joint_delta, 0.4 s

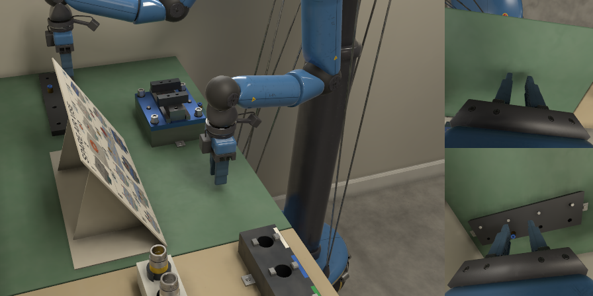R joints -2 30 77 0 -108 2, 606 -196 962, -1 0 -100, 0 100 0, 38. L joints 22 -20 125 0 -106 -21, 295 300 896, 0 0 -100, -1 100 0, 29. Torso joints 759. Base. Camera 611 1295 1711, -25 -78 -58, -96 28 4

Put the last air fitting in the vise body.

R529597280498629471500 L501500500500500499500 B500500500
